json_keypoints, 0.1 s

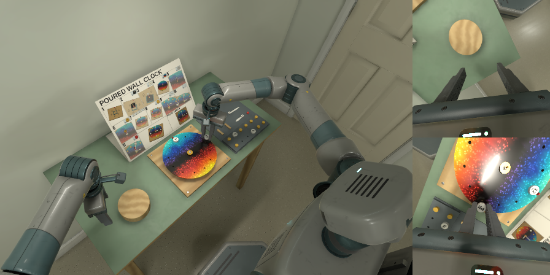R 600 -222 62, 0 0 -100, 93 38 0, 22. L 586 286 155, 0 0 -100, -90 44 0, 80. Base. Camera 198 318 980, 35 -47 -81, -73 -68 8
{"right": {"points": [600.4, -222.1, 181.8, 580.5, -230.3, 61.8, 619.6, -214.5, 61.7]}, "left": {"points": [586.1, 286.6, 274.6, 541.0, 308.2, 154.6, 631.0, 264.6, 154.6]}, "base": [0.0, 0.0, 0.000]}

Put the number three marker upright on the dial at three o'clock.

{"right": {"points": [601.1, -221.4, 176.4, 586.9, -227.1, 56.4, 615.7, -215.4, 56.4]}, "left": {"points": [585.7, 285.9, 275.0, 540.7, 307.5, 155.0, 630.7, 263.8, 155.1]}}
